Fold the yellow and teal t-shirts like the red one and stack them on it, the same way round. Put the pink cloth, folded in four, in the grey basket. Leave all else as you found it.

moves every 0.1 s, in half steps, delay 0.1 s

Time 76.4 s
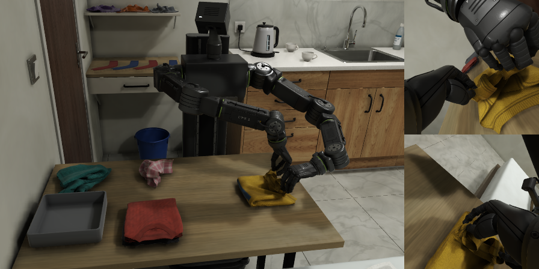C525 R572670536463593496592538509000t514540602i525545605m503545605r489540602l477541592e496606550 L576671508457590491588544517000t511458601i518452606m503453606r489460602l477458592e623630586

R504516505e508530504 L498514494
R504514505e506526504 L496512495500500500500
R501514504e508526504 L495514498
R501510504
L496504499
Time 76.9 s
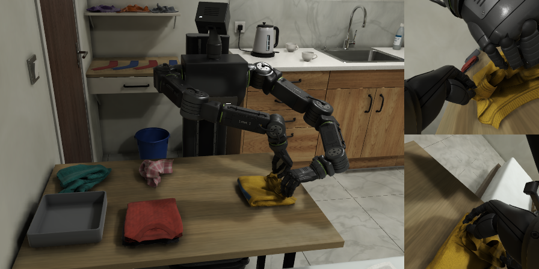C525 R573673537463593496592538509000t514540602i525545605m503545605r489540602l477541592e496611551 L576674507457590491588544518000t511458601i518452606m504453606r489460602l477458592e621631585

hold
hold
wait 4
Rt503523487e503512501
R496498501501500497500t501516492i492489496m501493497r500501500l500502500 Lt504487493i498514494m500508496r500498500l499498500
Rt500502499i493495498m501499499r500505500l500505500 L499496503501500497500t502501500i499506497m500502498r500494500l500496500
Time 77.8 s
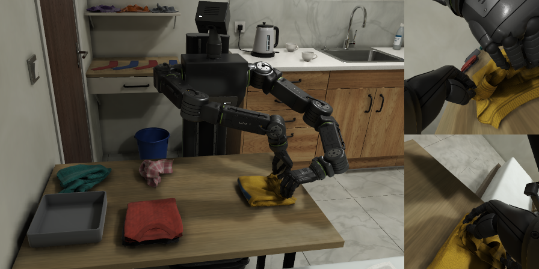C525 R573674537463593496592538509000t514540602i525545605m503545605r489540602l477541592e497613551 L576674507457590491588544518000t511458601i518452606m504453606r489460602l477458592e620631584

R496496501501500496500t499490502i494503500m501504500r501506499l500509500 L498496501501500496500t502512504i499499500m500498500r501495499l500493500
R496496501501500496500i497500499m501502499r500506500l501504499 L498494501t502513505m501498500r500494500
R499494503500500494500t500485502i497505499m501507499r500507500l500507500 L496494501500500494500t502518504i499495499m501495499r500493500l500494500
R498494501500500494500t500491502i498503500m500503500e490510497 L497494503t501509502i500498500m500498500l500496500
R497494503500500494500t500492500i500507500m500507500r500508500l499508500e492514496 L497494503502500493500t500507500i500494500m500494500r500492500l500493500
